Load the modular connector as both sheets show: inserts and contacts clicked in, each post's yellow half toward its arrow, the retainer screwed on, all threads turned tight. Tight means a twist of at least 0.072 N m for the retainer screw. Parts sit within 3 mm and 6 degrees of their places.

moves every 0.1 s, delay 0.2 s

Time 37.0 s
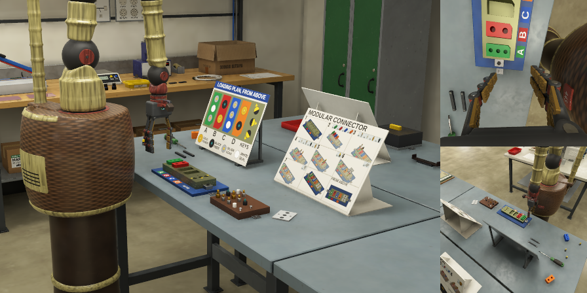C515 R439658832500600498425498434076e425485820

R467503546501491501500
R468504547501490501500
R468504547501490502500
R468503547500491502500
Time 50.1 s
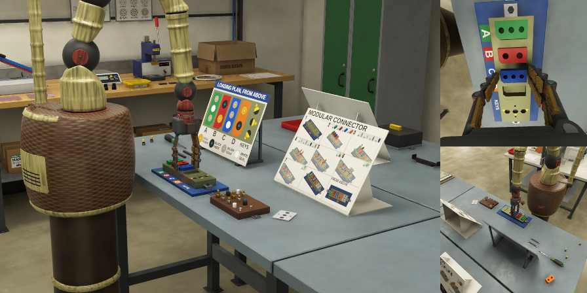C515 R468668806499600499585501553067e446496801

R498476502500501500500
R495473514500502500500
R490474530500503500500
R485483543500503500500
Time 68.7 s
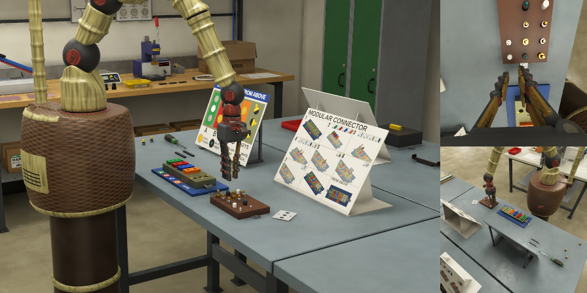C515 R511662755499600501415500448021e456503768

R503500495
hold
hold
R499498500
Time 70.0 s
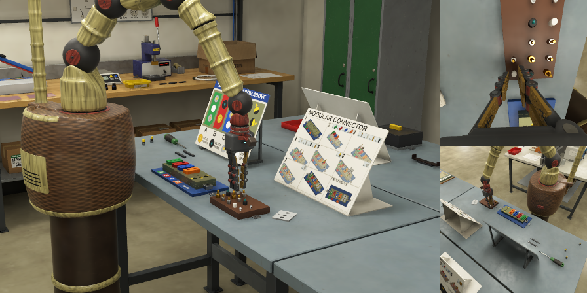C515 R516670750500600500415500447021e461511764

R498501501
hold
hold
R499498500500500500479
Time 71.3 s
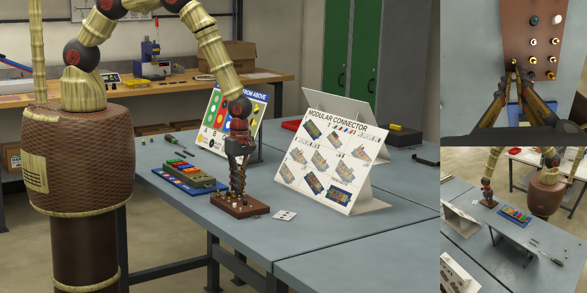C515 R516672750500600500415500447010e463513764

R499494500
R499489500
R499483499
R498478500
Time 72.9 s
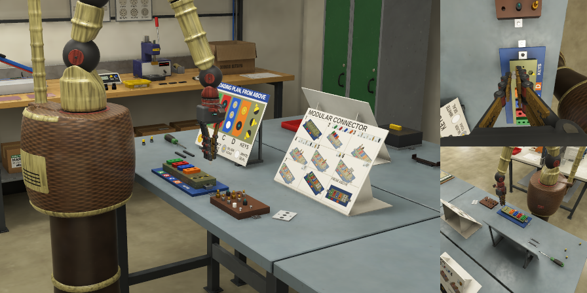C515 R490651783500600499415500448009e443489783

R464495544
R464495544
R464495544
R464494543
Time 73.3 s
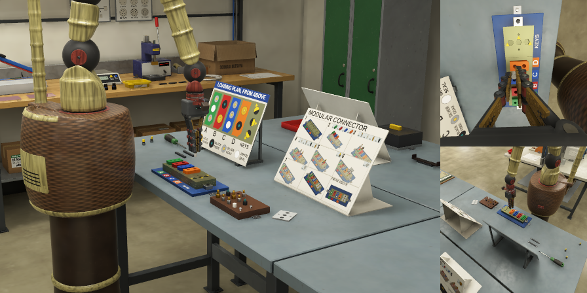C515 R475649801500600499415500448009e436484794

R464495543
R466500542
R475514531
R486528517
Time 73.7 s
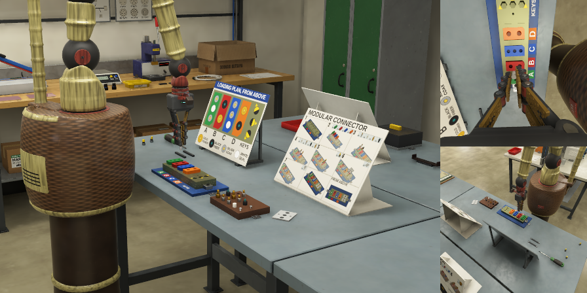C515 R461648818501600499415500448009e427481805

R495528505501500501500
R500519500
R500508499
hold
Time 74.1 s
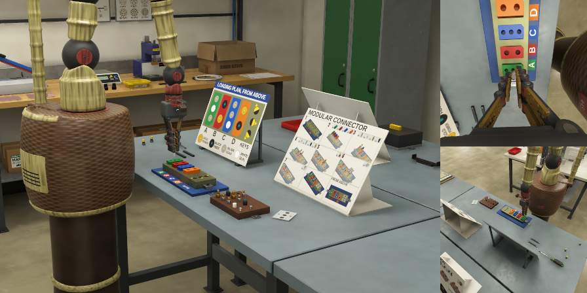C515 R456658825499600500415499447009e431487813

hold
hold
hold
R500501500
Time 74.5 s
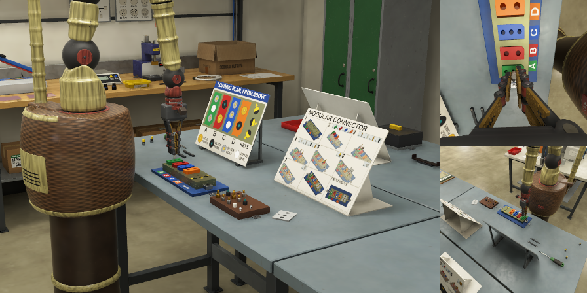C515 R455659825500600500415500447009e432488814

R500502500
R499504500
R499504500
R499504499500500499500
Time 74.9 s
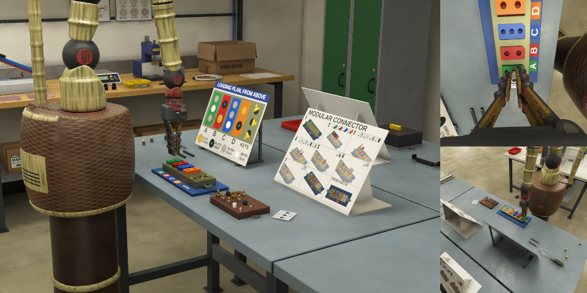C515 R456660825500600500415500447009e433489814

R499504499
R499505499
R499505499
R499505500
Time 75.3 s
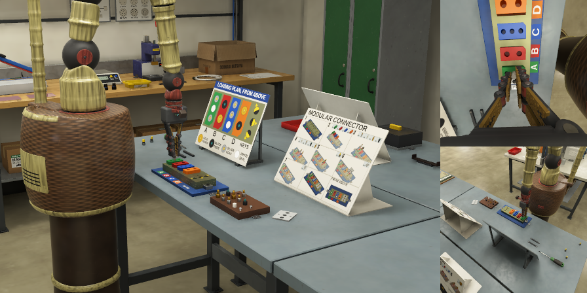C515 R456662825501600500415501447009e434491815

R499505500
R499504499
R499504499
R499507499
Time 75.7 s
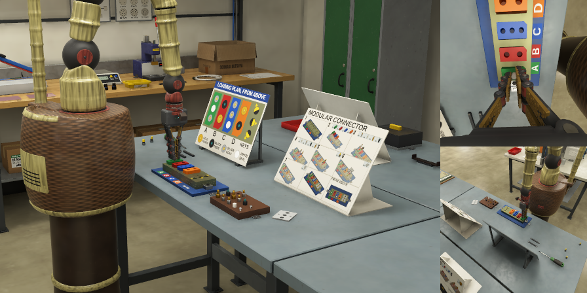C515 R456664825500600500415500447009e436493816

R499509499
R500499500
R499498500
hold
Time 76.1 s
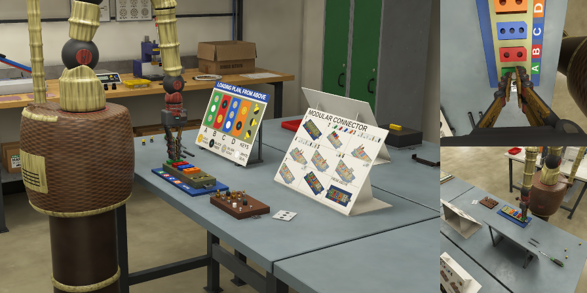C515 R456665825500600500415500447009e436493816

hold
hold
hold
R499498500500500500510
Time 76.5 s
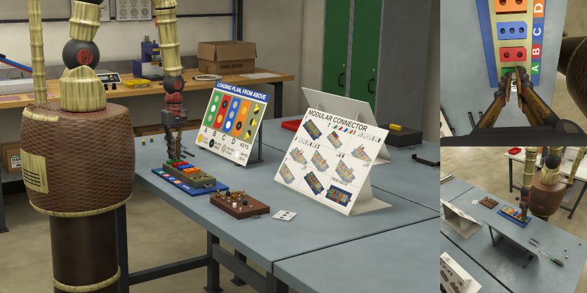C515 R456665825500600500415500447009e436493816

R499498499500500500508
hold
hold
R498499500
hold
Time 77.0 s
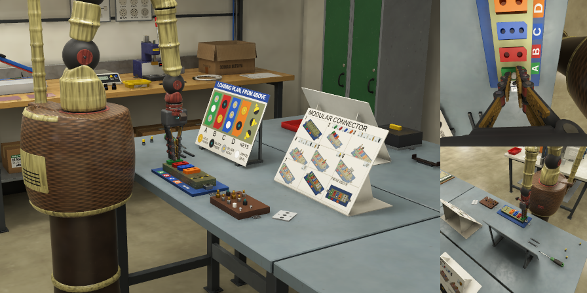C515 R456665825501600500415500447013e436493816

hold
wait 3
R500499498
hold
hold
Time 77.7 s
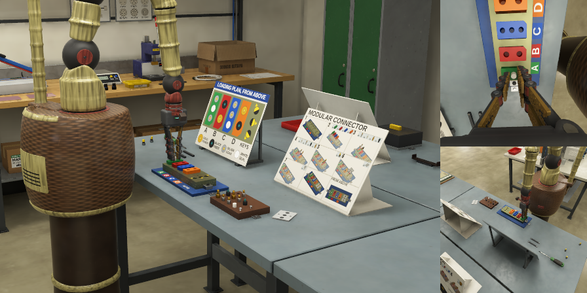C515 R456665825500600500415500447017e436493816

hold
R499492500
R499485500500501500504
R500477498500504500500
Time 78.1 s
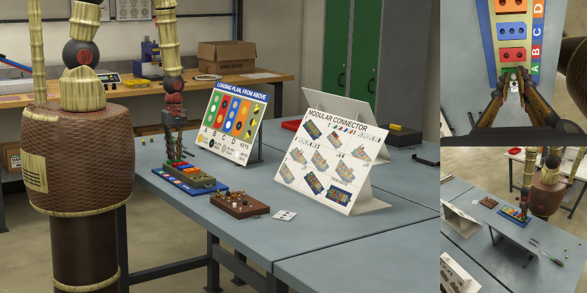C515 R456665825500600500415500447017e436493815

R502472495500509500500
R511473484500517500500
R520480473500523500500
R529492462500526501500
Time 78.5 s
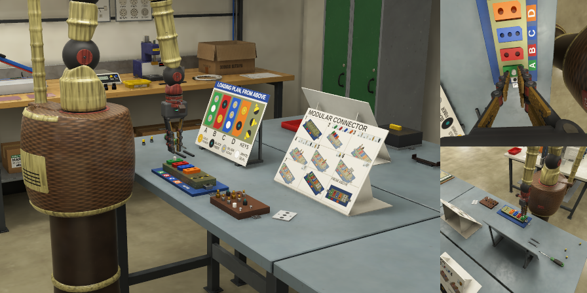C515 R457655824501600500411501455017e430486812

R534501456500527501500
R536506453499528500500
R535507453499529500500
R534506453499529500500
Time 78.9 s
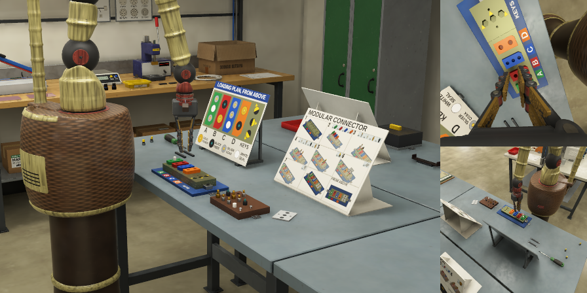C515 R469653809500600501400500491021e433484802

R534506453499530499500
R534506454498530499500
R534506454498530500500
R534506454499530500500
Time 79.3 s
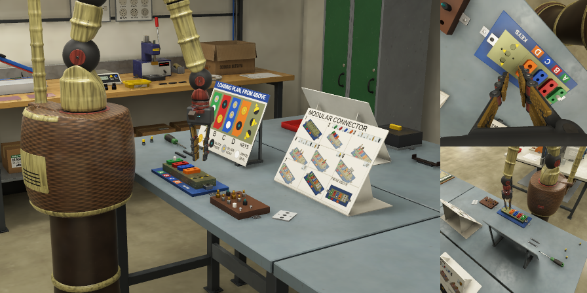C515 R484656790500600501405499532021e442489790

R534506453499530499500
R534506453498529499500
R534506454498528500500
R535506454499526499500
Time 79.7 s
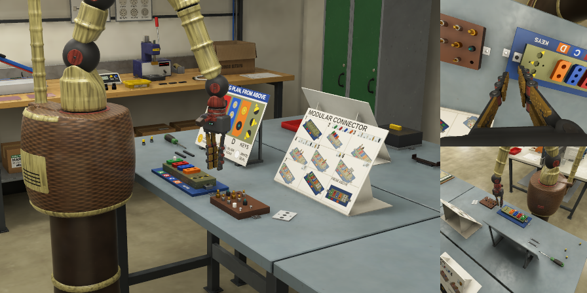C515 R499659771499600501427499568021e450495778

R534506455499525499500
R531505457499522499500
R527504462499518500500
R519503473499512499500
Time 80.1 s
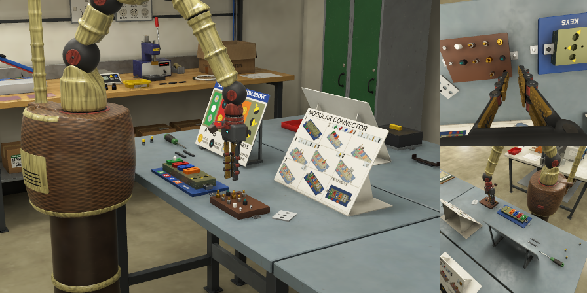C515 R513661752499600501456499590021e456503768

R512501484499507499500
R504499493499504499500
hold
hold
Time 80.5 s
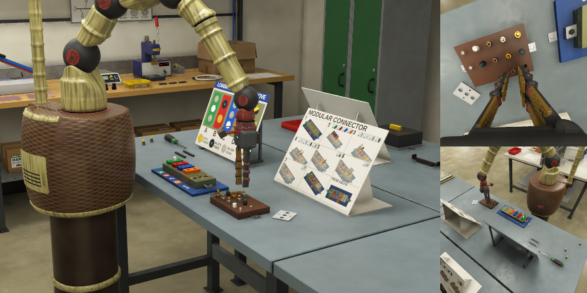C515 R521663742499600500471499596021e460509761

hold
hold
hold
R498503500
R498508500
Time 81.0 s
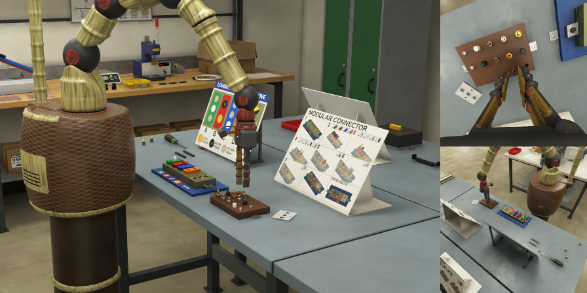C515 R521663742500600500472500596021e461510761

R497514500
R498517500
R497516500
R499511500
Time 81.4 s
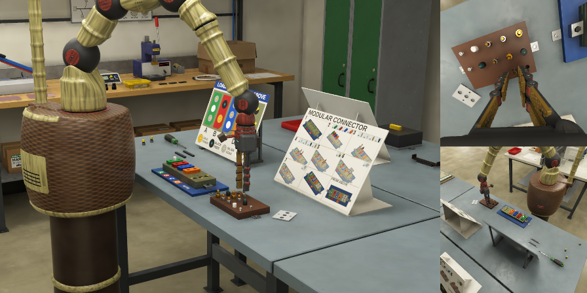C515 R521668742500600500472500596021e462512761

hold
R499500500
hold
R498498500500499500479
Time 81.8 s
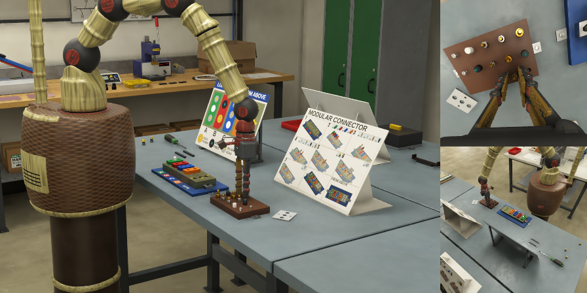C515 R521672742500600500472500596021e464516760

hold
hold
hold
hold
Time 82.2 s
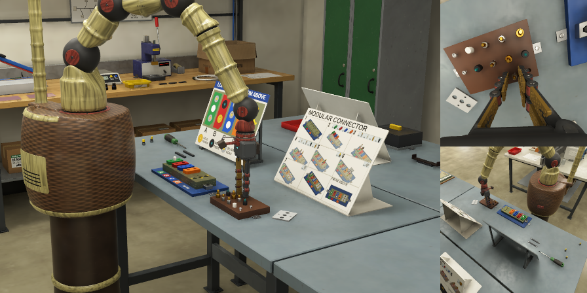C515 R521672742500600500471500596021e464516760

hold
hold
hold
hold
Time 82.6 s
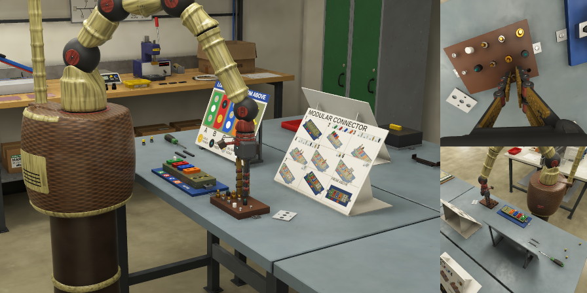C515 R521672742500600500471500596010e464516760

hold
hold
hold
hold
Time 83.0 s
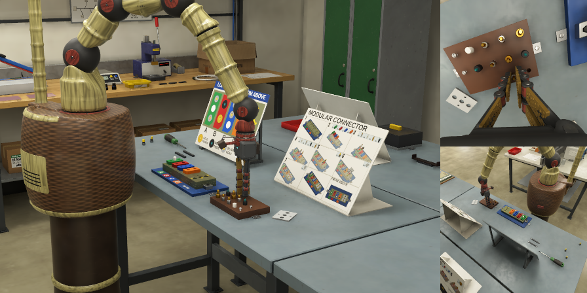C515 R521672742500600500471500596009e464516760

hold
R499498501
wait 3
R498493500
R498488500
R498483500
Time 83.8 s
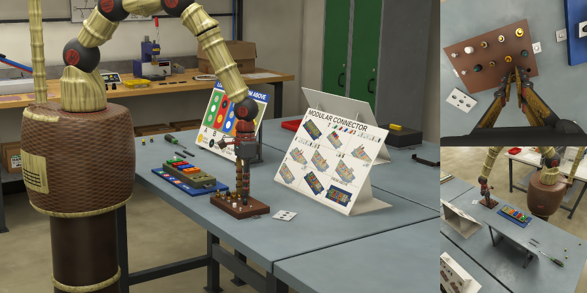C515 R521672742499600500471500596009e464516760

R498479501
R497469503
R493462508
R484467521
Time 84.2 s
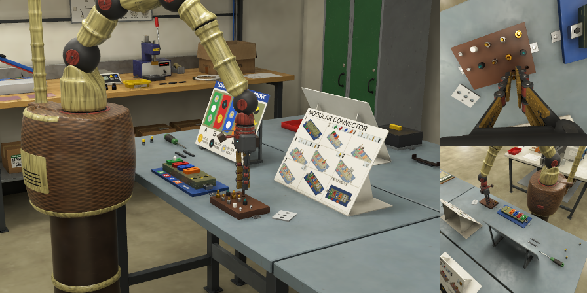C515 R521665743500600500471500596009e462512761

R474477534
R468487543
R468492545
R467496545
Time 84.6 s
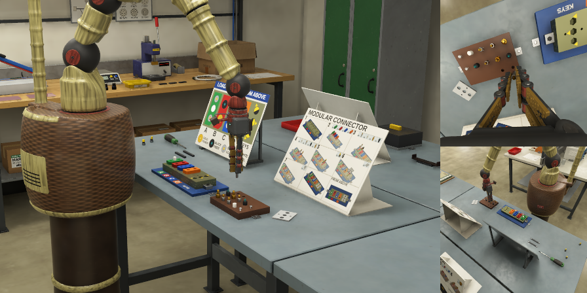C515 R514653752500600499471501596009e454500767

R468496544
R467495544
R467495544
R467495544
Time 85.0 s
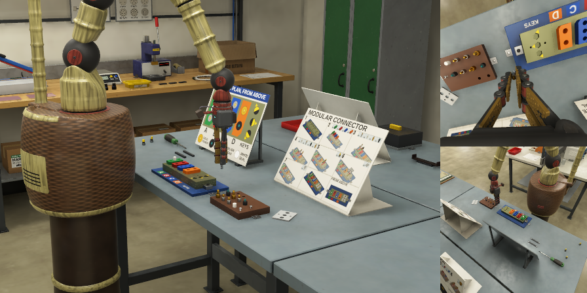C515 R500652771500600499471501596009e448493777

R467495545
R467495545
R467495545
R467495544
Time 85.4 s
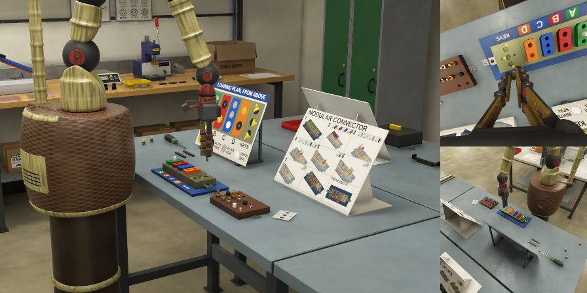C515 R487650789500600499471501596009e441488788

R467495544
R468495545
R468495545
R467497545
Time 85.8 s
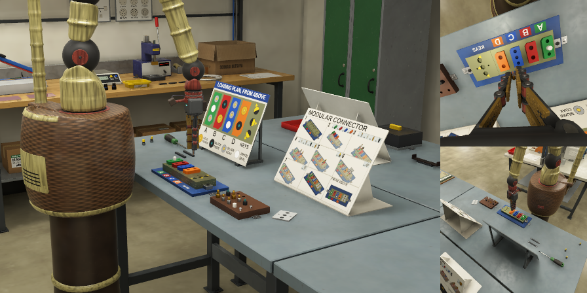C515 R474649808500600499471501596009e434484798

R469501542
R478515529
R488528515
R496528505
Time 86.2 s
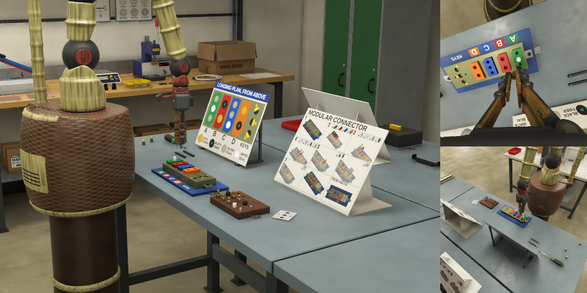C515 R461649825500600499471501596009e427482809

R501518501
R500507499
hold
hold
